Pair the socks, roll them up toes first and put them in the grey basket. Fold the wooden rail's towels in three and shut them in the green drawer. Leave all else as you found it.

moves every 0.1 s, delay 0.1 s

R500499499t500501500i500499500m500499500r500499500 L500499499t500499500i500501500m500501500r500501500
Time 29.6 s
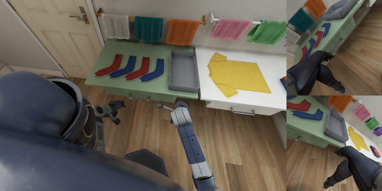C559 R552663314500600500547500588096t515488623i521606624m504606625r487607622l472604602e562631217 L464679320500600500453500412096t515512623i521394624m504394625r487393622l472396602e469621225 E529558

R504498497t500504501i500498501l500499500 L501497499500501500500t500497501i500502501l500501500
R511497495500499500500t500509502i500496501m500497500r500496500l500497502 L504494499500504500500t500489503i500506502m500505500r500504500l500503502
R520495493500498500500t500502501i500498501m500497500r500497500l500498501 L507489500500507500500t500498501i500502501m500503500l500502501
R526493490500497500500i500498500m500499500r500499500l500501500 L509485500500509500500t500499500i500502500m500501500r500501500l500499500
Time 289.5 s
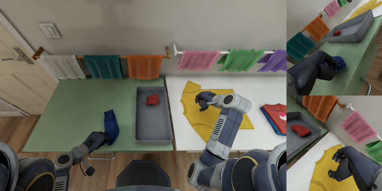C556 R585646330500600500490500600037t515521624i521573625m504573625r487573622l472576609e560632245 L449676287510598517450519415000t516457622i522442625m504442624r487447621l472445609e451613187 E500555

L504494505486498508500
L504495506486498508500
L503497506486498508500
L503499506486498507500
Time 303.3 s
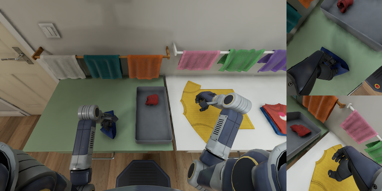C556 R585646330500600500490500600037t515521624i521573625m504573625r487573622l472576609e560632244 L452670303494588453488453413001t517457623i522440626m504442625r487447622l472444609e452632231 E500555

L499502510486491502500l500501500
L498505510486491501500
L498507510486491500500
L498509510486491500500
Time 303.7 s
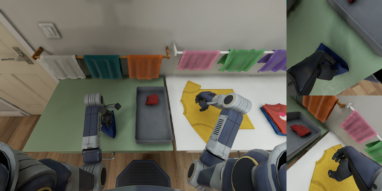C556 R585646330500600500490500600037t515521624i521573625m504573625r487573622l472576609e560632244 L452672307500577436499436423001t517457623i522440626m504442625r487447622l472445609e457632243 E500555

L498510509488492500500
L498510508489493500500m500505498
L498509505491495500500
L499508503494497500500
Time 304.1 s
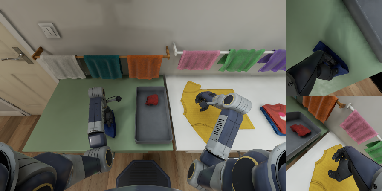C556 R585646329500600500490500600037t515521624i521573625m504573625r487573622l472576609e560632244 L451676310509562422507422438001t517457623i522440626m504442625r487447622l472445609e461629259 E500555

L499506501497498500500
hold
Lm500505498
hold
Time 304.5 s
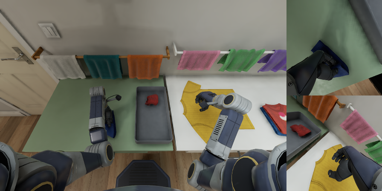C556 R585646329500600500490500600037t515521624i521573625m504573625r487573622l472576609e560632244 L451678311511560421509420441000t517457623i522440626m504443625r487447622l472445609e461628261 E500555

hold
hold
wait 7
L500500500502500500500t501485494i499512496
L500500501505500500500t500486494
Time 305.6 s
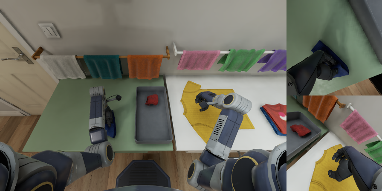C556 R585646329500600500490500600037t515521624i521573625m504573625r487573622l472576609e560632244 L451678311511561421509420440000t517457623i522440626m504443625r487447622l472445609e461628261 E500555

L500500501508500501500t500491496i499509497m501503499r500499500l500499500
L500500501511500502500t499501500i499504499m501500500r500495500l500495500
L500500501513500501500t498508501i499500499m500498500r500493500l501494500
L500500501513500501500t498510502i500498500m500496501r500493500l501493500
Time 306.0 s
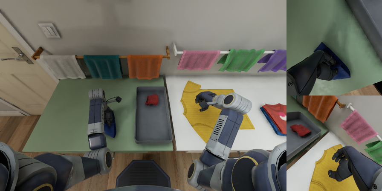C556 R585646329500600500490500600037t515521624i521573625m504573625r487573622l472576609e560632244 L451678313509573432510431428004t516461623i521441625m504442625r487442621l472441609e460630253 E500555

L500499501513499501500t499511501i500496500m500495500r500495500l500494500
L500499501513499502500i500496500m500496500r500496500l500495500
L500499501514500502500t500503500i500497500m500497500r500497500l500496500
L500499500514500502500t500502500i500497500m500497500r500496500l500496500
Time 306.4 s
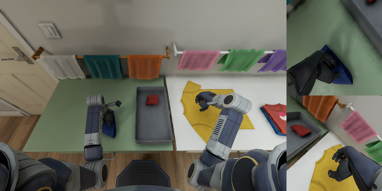C556 R585646329500600500490500600037t515521624i521573625m504573625r487573622l472576609e560632244 L451679314507584446512445417019t515471624i521437625m504437625r487437621l473435609e458632245 E500555

L500499500514500502500
L500499500515500501500t500503500i500497500m500497500r500497500l500497500
L499499500515500501500
L499499499514500502500t500503500i500497500m500497500r500497500l500497500
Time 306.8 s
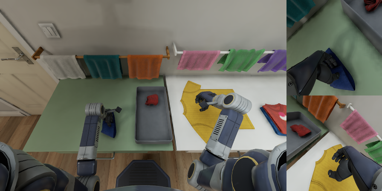C556 R585646330500600500490500600037t515521624i521573625m504573625r487573622l472576609e560632244 L451679315505595469513468406025t515473624i521433625m504433625r487433622l473431609e451632230 E500555

L500499499514500502500
L500499499515500502500t500503500i500497500m500497500r500497500l500497500
L500499498515500502500
L500500497514500502500t500503500i500498500m500498500r500498500l500498500
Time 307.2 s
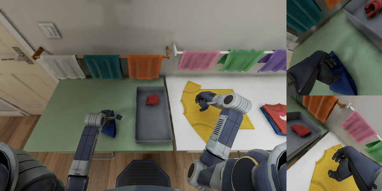C556 R585646330500600500490500600037t515521624i521573625m504573625r487573622l472576609e560632244 L451679316501599488514487402030t515475624i521431625m504431625r487430622l472428609e446630221 E500555

L500501497514500502500
L499501497515500501500i500498500m500498500r500498500l500498500
L499501497515499501500i500499500l500499500e488489478
L500501497514499502500t501502500i500498500m500498500l500498500
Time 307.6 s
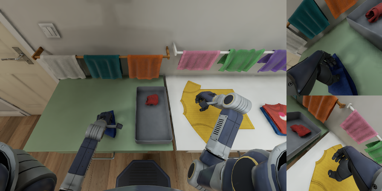C556 R585646330500600500490500600037t515521624i521573625m504573625r487573622l472576609e560632244 L450679316499600510514510401034t514478624i521429625m504428625r487428622l472426609e440626210 E500555

L501501497512500502500i500499500l500499500
L500500497508500501500t500503500i500498500m500498500r500498500l500498500
L500496497502500500500t500502500
L500491498496500499500t500502500i500498500m500498500r500497500l500497500
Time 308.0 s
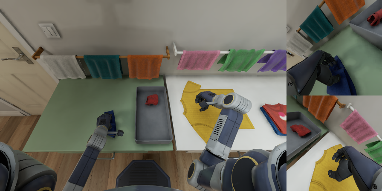C556 R585646330500600500490500600037t515521624i521573625m504573625r487573622l472576609e560632245 L451678316497597524514524404039t515480624i521426625m504426625r487426622l472424609e439622203 E500555

L500487497494500499500t500502500i500498500
L501485496494501499500t500502500i500498500m500498500l500498500
L501486495495500500500
L501489496496500500500
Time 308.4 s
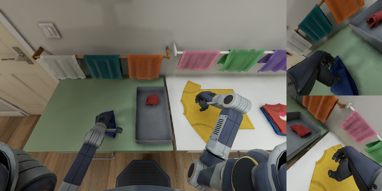C556 R585646330500600500490500600037t515521624i521573625m504573625r487573622l472576609e560632244 L451673314498599515514516402043t515482624i521424625m504424625r487424622l472422609e437623204 E500555

L500494498
hold
hold
hold
L499500497t500502500i500499500m500499500r500498500l500499500
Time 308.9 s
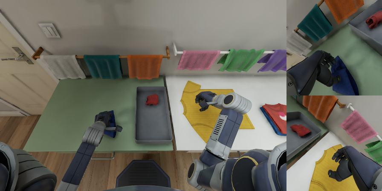C556 R585646330500600500490500600037t515521624i521573625m504573625r487573622l472576609e560632244 L451671314498599513514514402043t515482624i521424625m504424625r487424622l472422609e437623205 E500555

L499500496500501500500t500504500i500496500m500496500r500496500l500496500
L499500495500502500500
L498499494500502500500t500503500i500497500m500497500r500497500l500497500
L498499494499503500500t500504500i500496500m500497500r500496500l500496500
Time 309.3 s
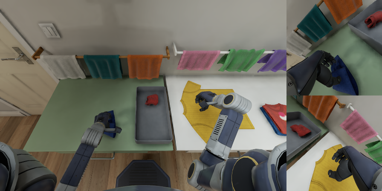C556 R585646330500600500490500600037t515521624i521573625m504573625r487573622l472576609e560632245 L451671312498599513512513402051t515486624i521420625m504420626r487420622l472418609e436622203 E500555

L498500494499503500500m500497500
L498500494500503500500t500505500i500495500m500495500r500495500l501497500
L498500494500502499500i500497500m500497500l501498500
L498501494499502500500t500505500i500495500m500495500r501495500l500495499
